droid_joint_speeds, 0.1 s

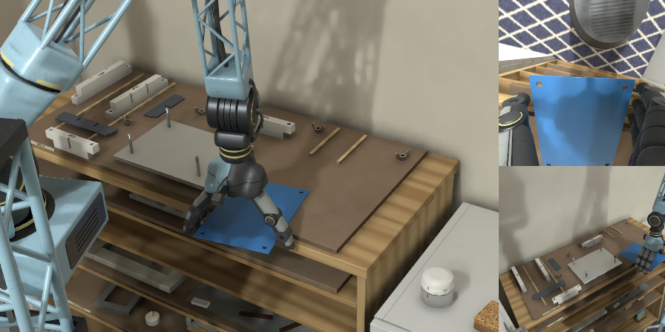R joints 53 38 15 135 -42 12 -81, 396 -276 16, 0 3 -100, 17 99 3, 152, tips 0 -102 171, 30 99 173, 0 99 173, -30 99 173. Torso joints 630. Camera -851 -687 1010, 80 25 -54, 25 -97 -6

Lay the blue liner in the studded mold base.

[-0.01, 0.00, -0.02, 0.01, -0.02, -0.02, 0.01, 0.00, 0.000, 0.000, 0.000, 0.000, 0.000, 0.000, 0.000, 0.000, 0.000, 0.000, 0.000, 0.000, 0.001]
